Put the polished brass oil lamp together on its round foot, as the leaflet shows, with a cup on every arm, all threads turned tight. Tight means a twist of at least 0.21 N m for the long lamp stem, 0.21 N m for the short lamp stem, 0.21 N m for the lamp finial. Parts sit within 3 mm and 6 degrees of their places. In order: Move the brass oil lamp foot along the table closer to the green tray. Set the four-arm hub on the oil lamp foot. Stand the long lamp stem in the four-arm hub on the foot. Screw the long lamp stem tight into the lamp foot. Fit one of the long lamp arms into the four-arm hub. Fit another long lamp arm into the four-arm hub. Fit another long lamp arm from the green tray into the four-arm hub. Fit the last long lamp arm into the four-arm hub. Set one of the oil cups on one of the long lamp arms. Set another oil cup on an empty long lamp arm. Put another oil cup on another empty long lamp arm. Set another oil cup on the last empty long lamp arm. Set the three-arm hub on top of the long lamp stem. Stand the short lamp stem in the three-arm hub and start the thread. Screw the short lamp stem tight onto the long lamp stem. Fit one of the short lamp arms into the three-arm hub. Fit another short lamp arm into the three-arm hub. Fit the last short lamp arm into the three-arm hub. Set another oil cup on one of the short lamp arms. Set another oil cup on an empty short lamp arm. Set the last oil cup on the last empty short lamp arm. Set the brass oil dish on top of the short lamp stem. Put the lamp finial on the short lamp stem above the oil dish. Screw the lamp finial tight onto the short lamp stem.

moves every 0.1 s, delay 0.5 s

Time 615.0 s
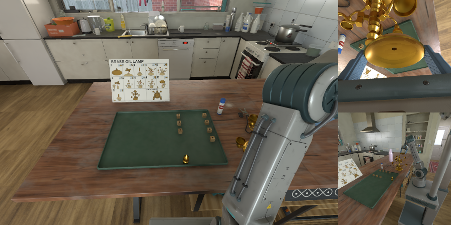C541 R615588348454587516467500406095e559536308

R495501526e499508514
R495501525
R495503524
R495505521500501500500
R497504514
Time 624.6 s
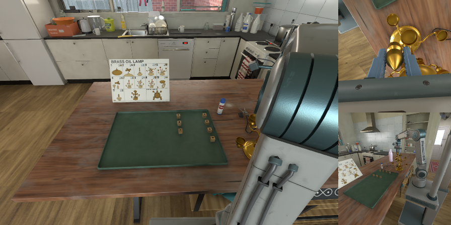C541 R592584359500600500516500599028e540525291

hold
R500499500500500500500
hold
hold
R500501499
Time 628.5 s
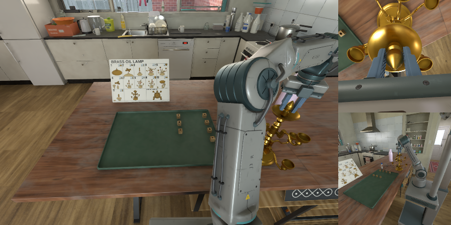C541 R613592362500600501587500451028e537539318

R499501500500560501500
R499501500500560501500e497520519
R499501500500560501500e498516515
R499501500500560500500e498508508
R499501500500560500500e499502502
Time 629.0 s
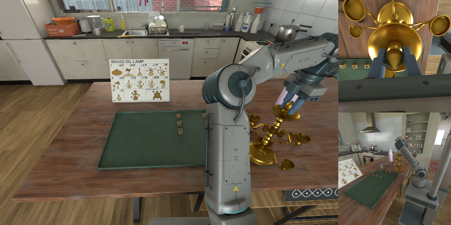C541 R613592362500600501502501400028e533547328

R499501500500560501500e500501500
R499501500500560501500e500501500
R499501500500556501500e500498499
R499501500500537501500
hold
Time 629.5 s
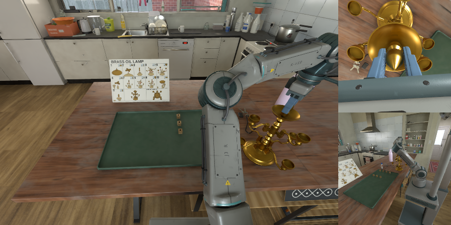C541 R613592362500600501410500457028e532555336

hold
R499501500500500501500
hold
hold
R500499500500500500500
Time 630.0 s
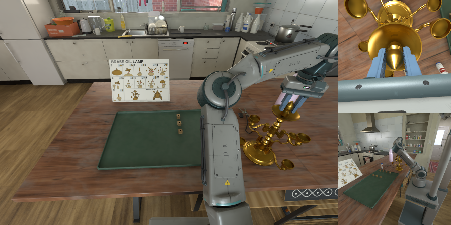C541 R613592362501600501408500538028e532555336

hold
hold
hold
R500500500500499500511
hold
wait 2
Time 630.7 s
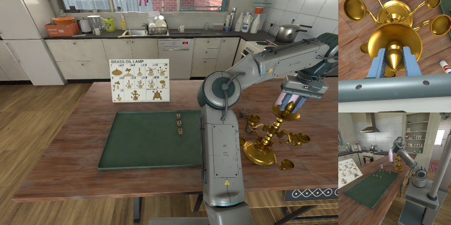C541 R613592362501600501408500540028e532555336

R500500500500491501500
R499501500500470501500
R499501500500451500500
R499501499500442500500e502482483
R500500500500441500500
R501500500500441499500
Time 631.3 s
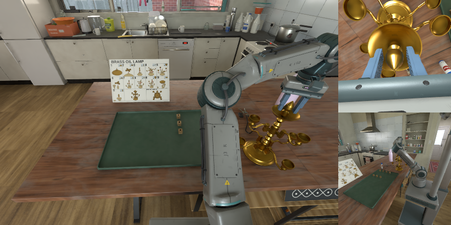C541 R613592362501600501408500539039e532555336

R500499500500441499500e505483480
R499499499500440500500
R500500500500440500500
R501500500501441500500e508486482
R500500500501441499500
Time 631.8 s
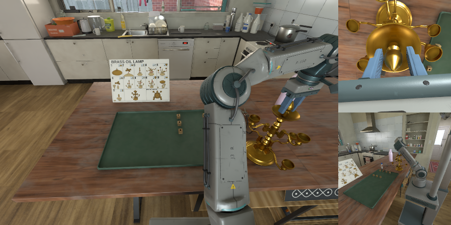C541 R613593362499600500407500464039e533548329

R500500500500441499500
R500500500500441499500
R501499499500441500500e510491485
R500500500500440500500
R500500500500440499500
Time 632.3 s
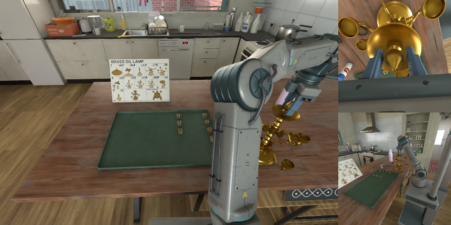C541 R613592362499600501483501402039e537539319

R500500500500441499500
R500499499500441499500e507496490
R500500500500441499500
R500500501500440500500
R500500500500441500500
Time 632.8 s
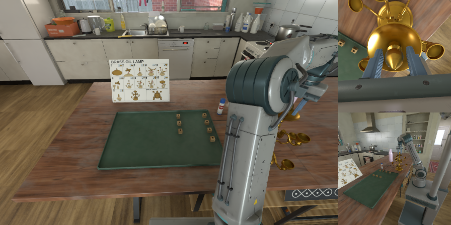C541 R613593362499600501582501443039e543533309

R500500500500441500500
R499500500501441499500
R500499500501440499500
R500500499500440499500e504498495
R501500500500441500500
